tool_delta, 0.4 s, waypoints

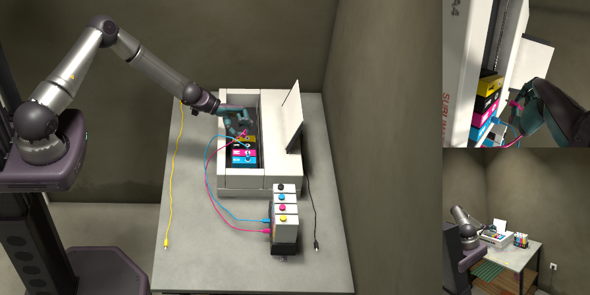R 85 1267 1248, 48 50 -72, 83 0 56, 2, tips 19 34 107, 18 56 109, 6 46 62, -11 44 55, -22 42 50. Base. Camera 1448, 0 73 69, 100 0 0

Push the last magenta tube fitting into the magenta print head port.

R495493536501470496498t500509495i503488492m500500500r500500500l501500501 B500500500
